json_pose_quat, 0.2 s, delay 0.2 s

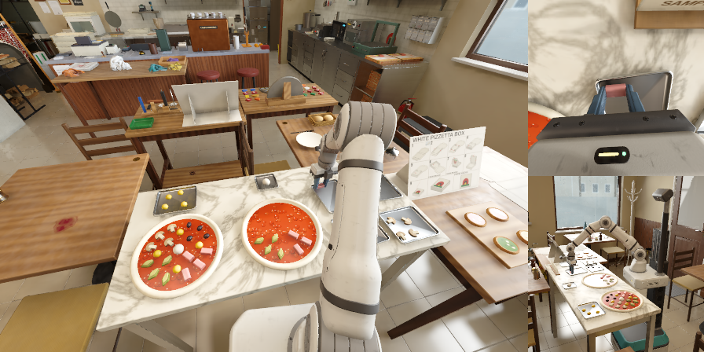R 633 -172 886, 1 -1 -100, 20 -98 1, 35. Base. Camera 7 143 1535, 74 -7 -67, -9 -100 0
{"arm": {"position": [0.633, -0.172, 0.886], "rotation": [0.005, 0.995, 0.099, 0.002], "gripper": 0.035}, "base": [0.000, 0.000, 0.000]}

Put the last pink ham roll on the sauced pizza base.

{"arm": {"position": [0.602, -0.156, 0.922], "rotation": [0.005, 0.997, 0.072, 0.002]}}
